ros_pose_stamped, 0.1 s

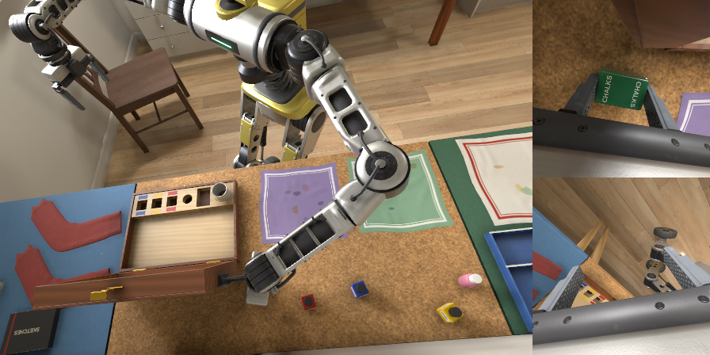R 400 -340 270, 0 0 -100, -95 -31 0, 110. L 476 370 45, 15 -22 -96, -82 -58 0, 61. Base. Camera 451 545 793, -26 -42 -87, -66 73 -16
right_pose: {position: {x: 0.4003, y: -0.3403, z: 0.2701}, orientation: {x: -0.810, y: 0.586, z: 0.001, w: 0.000}}
right_gripper: {position: 0.1100}
left_pose: {position: {x: 0.4761, y: 0.3700, z: 0.0454}, orientation: {x: 0.880, y: -0.456, z: 0.118, w: 0.063}}
left_gripper: {position: 0.0611}
base: {forward: 0.0000, left: 0.0000, turn_left: 0.000}

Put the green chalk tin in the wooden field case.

right_pose: {position: {x: 0.4003, y: -0.3404, z: 0.2701}, orientation: {x: -0.810, y: 0.586, z: 0.002, w: 0.000}}
left_pose: {position: {x: 0.4769, y: 0.3699, z: 0.0463}, orientation: {x: 0.880, y: -0.456, z: 0.118, w: 0.064}}
left_gripper: {position: 0.0519}
base: {forward: 0.0000, left: -0.0001, turn_left: 0.000}
